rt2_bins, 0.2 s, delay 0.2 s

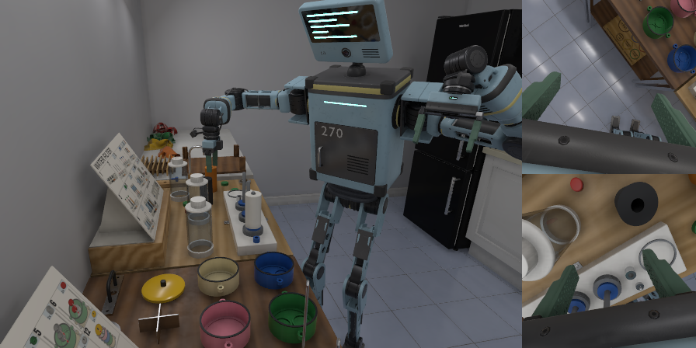R 368 -460 204, 1 0 -100, -87 -50 0, 78. L 395 392 456, 44 -1 -90, 0 -100 1, 110. Base. Camera 1313 535 654, -75 -58 -33, -62 79 1

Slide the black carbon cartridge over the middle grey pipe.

0 123 113 111 128 128 128 74 128 128 128 128 128 128 0 128 128 128
